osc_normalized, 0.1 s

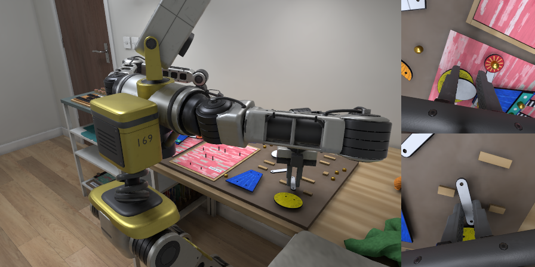R 317 -289 40, 0 0 -100, 54 -84 0, 15. L 421 221 67, 0 -1 -100, -97 -26 0, 27. Base. Camera -427 -668 555, 63 67 -40, 72 -70 -3

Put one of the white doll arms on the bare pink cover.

[0.009, 0.088, 0.039, -0.004, 0.005, 0.106, 0.82, 0.000, 0.000, 0.000, 0.000, 0.000, 0.000, 0.52, 0.000, 0.000, 0.000]
